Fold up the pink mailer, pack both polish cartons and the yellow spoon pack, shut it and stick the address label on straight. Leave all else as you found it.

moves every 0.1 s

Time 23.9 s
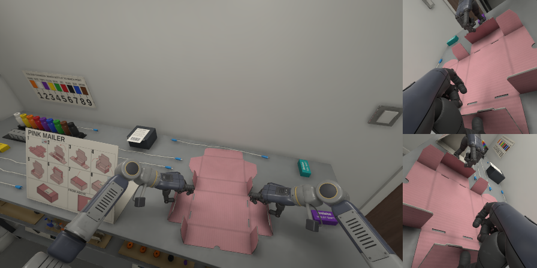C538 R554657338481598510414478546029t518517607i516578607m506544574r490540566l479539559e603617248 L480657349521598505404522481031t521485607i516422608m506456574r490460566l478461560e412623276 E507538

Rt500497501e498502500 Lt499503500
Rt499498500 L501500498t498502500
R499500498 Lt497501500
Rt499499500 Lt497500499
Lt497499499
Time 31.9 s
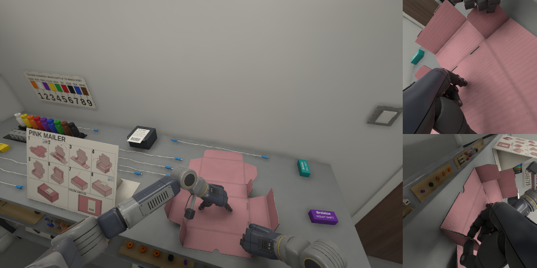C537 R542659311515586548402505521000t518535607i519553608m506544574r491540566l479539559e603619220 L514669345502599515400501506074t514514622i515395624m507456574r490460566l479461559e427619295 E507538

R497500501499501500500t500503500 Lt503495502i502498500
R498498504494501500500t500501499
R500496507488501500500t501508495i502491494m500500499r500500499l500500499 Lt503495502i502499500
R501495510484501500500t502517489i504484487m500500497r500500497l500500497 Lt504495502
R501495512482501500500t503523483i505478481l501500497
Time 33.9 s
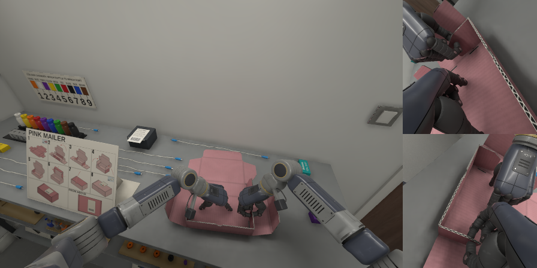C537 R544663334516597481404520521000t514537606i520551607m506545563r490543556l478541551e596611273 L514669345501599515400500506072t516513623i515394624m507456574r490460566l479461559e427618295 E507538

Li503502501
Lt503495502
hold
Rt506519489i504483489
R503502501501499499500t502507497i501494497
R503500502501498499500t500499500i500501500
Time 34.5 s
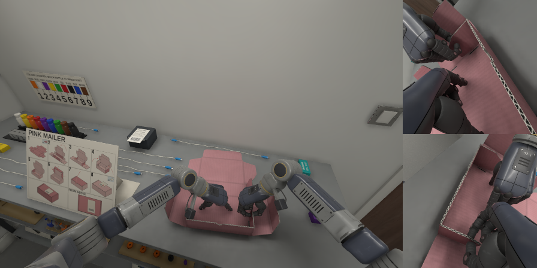C537 R545663334516597482404519520000t514536606i519551607m506545563r490543556l478541551e596611273 L514669345501599515400500506072t515513623i515395624m507456574r490460566l479461559e427618295 E507538

R503496498t500498500i500502500
R501492493t500497500i500503500 Lt503494502
R500491489t500496500i500504500
R499490488501499499500t500489501i498514500m500499505r500498504l500500503e508497494
R500484495507498500500t501489501i497516500m500499506r500499504l500499503 Lt502493501
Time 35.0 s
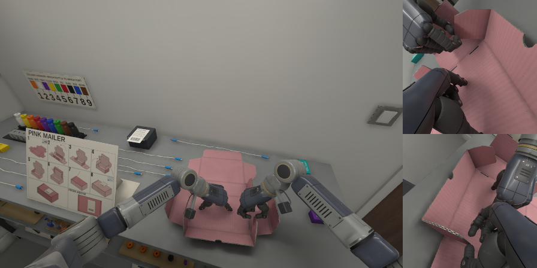C537 R545658330517597485404520519010t514527607i519561607m507544565r490542558l478541553e599610270 L514669345501599515400500506072t515513623i515395624m507456574r490460566l479461559e427618295 E507538

R500477504514496500500t502493501m500500506r500498507l501498506
R501474512519494501500t502498499m500500506
R503474519519494502500t501500499m500500505r500500503l500500503 Lt503493502
R506484531511496503500m500499504r500500502l500500502
R507494543503498503500m500500502r500500502l500500502 Li503503501
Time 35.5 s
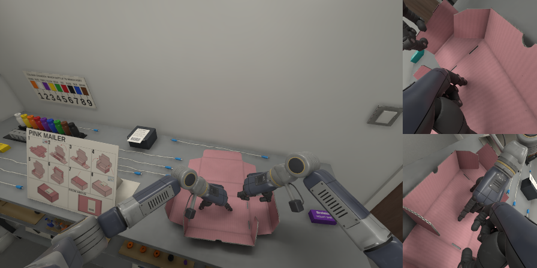C537 R547646343514598513402512515018t517523606i517570607m506543573r490541564l478540558e602609269 L513669346500599515400499506073t515513623i515394623m507456574r490460566l479461559e427618295 E507538

R508500548500499503500e489482533
R508502548499499504500r500500502e485481534 Lt502493503
R508503547498499504500e479481535 Li503501500
R507506543498499503500e475481534
R504514528499499502500e479489522 Li503500500
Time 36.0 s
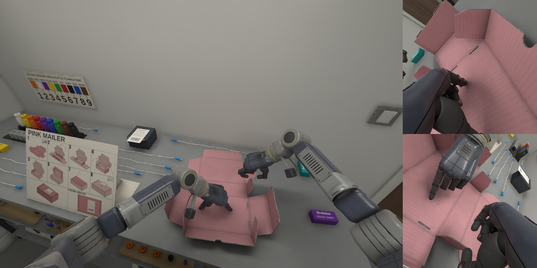C537 R551648366507599510401506513019t517523606i517570607m506544574r490541566l478539559e592598287 L514669345501599515400500506073t515513623i515395624m507456574r490460566l479461559e427618295 E507538

R502520512 Lt502492503i503499500
R501514503 Li503499499
R500505500
Li503499499
hold
Li503498499
Li503498499
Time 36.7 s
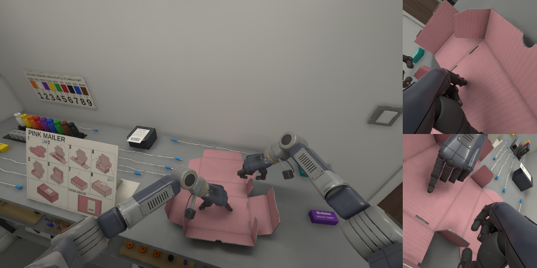C537 R551653369507599510401505513019t516523606i517570607m506544574r490541566l478539559e588598290 L514669345500599515400500505072t515512623i515394623m507456574r490460566l479461559e427618295 E507538

hold
R499500501 Li503497499
hold
hold
hold
R498500498 L497508497499500500500
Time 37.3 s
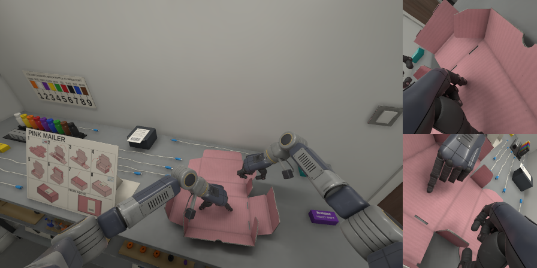C537 R551653369507599510401505513019t516523606i517570607m506544574r490541566l478539559e588598290 L513669345500599515400499505072t515512623i515393623m507456574r490460566l479461559e427618295 E507538

R496500496 L495505496499499500500i503497498
R494500495 L493504494499499499500
R493500494 L491504491
R492499493 L489505490t505498501
R492499493 L489506490t507500500
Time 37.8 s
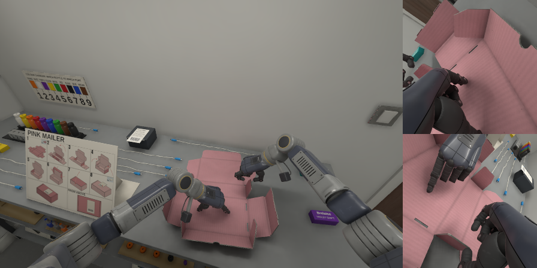C538 R548653366507599510401505513019t516523606i517570607m506544574r490541566l478539559e589600287 L510668342500599515400499504068t511507624i517392623m507456574r490460566l479461559e424620291 E507538

R493500494 L491509492t508502500i500498499
R494500495 L493511494t509502500
R496500497 L494512496t510503500i499498498
Lt513504500
L495511498t514505499
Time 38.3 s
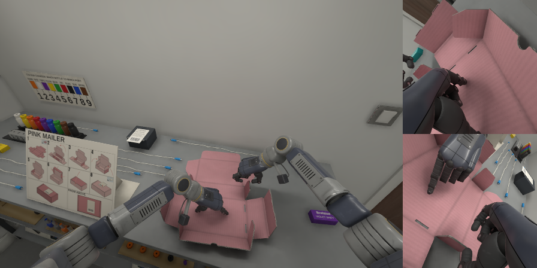C537 R546654365507599510401505513019t516523606i517570607m506544574r490541566l478539559e589601287 L508669341500599516400499504069t509508624i515392623m507456574r490460566l479461559e422621290 E507538

Lt515505499
Lt516506499
Lt516505499
Lt515503499
R498499500
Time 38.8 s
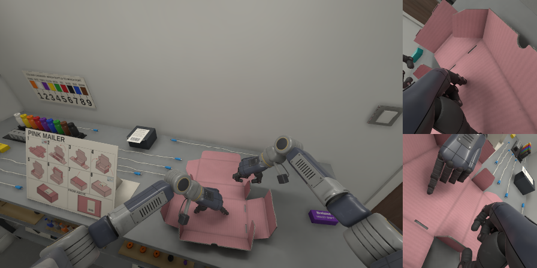C537 R546654365507599510401505513019t516523606i517570607m506544574r490541566l478539559e589601287 L509669341500599515400499505074t514513623i515392623m507456574r490460566l479461559e423621290 E507538

hold
Lt514502499
Lt514502499i500499499
Lt515502499
R502503500t501505500i501496500
R507510503500501500500 Lt514501499i500500499
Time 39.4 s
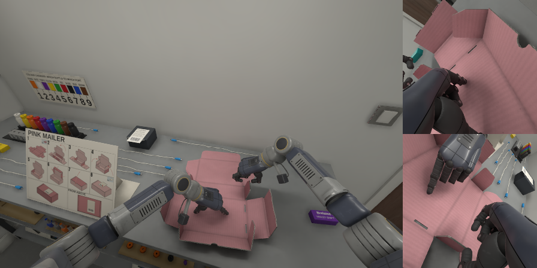C537 R546654365507599510401505513017t517524606i517569607m506544574r490541566l478539559e589601287 L509669341500599515400500505074t515513623i515392623m507456574r490460566l479461559e423621289 E507538

R508513503i501496500 Lt513501500
R504512501500501500500i500496500 Lt512501500
R500509500t500501500i500496500 Lt511500500
Rt500502500i500496500 Lt509500500
Rt500503500i500496500
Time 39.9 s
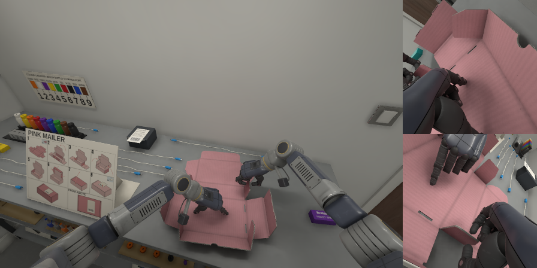C537 R548659366506599509401505514009t517529606i518563607m507544574r490541566l478539559e588603287 L508669341500599515400500505074t515513623i515392623m507456574r490460566l479461559e423621290 E507538

R497499500t500504500i500496500 Lt509499500i501499499
R497500500i500496500 Li501499499
R497500500t500503500i500496500
R497500500t500503500i500496500 Lt509499500
R497499500t500503500i500496500 Lt507499501
